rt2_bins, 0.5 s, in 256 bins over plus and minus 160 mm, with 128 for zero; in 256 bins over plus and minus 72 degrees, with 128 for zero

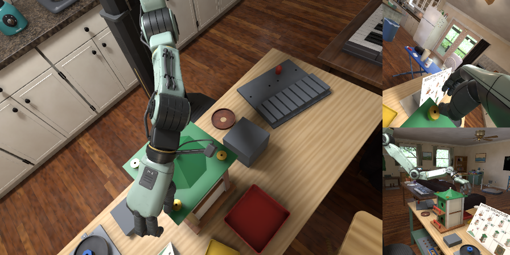R 574 -587 352, 5 -25 -97, 17 -95 26, 30, tips 20 34 148, 30 84 150, 8 83 150, -13 48 79. Base. Camera 771 -559 915, -43 31 -85, 78 60 -18

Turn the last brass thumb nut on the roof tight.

0 136 152 127 128 128 128 167 128 124 129 128 128 128 128 128 128 128 128 128 128 128 128
